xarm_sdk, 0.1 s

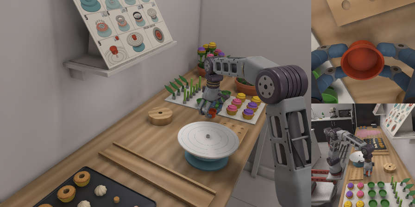R 750 -369 42, 0 0 -100, 26 96 0, 38, tips 18 -28 131, 18 26 130, -18 26 130, -18 -27 130. Camera 412 624 652, 48 -74 -47, -84 -54 -2
arm.set_servo_cartesian([749.8, -368.9, 41.9, 179.8, 0.2, 164.7])
arm.set_gripper_position(255)
arm.move_thumb(18.0, -27.7, 130.7)
arm.move_index(18.4, 26.1, 129.9)
arm.move_middle(-18.4, 25.9, 130.1)
arm.move_ring(-18.4, -27.0, 130.1)

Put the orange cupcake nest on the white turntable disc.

arm.set_servo_cartesian([740.2, -338.9, 78.8, 179.8, 0.1, 165.2])
arm.set_gripper_position(157)
arm.move_thumb(18.0, -26.0, 129.7)
arm.move_index(18.4, 22.3, 128.7)
arm.move_middle(-18.4, 22.1, 128.7)
arm.move_ring(-18.4, -22.4, 128.9)
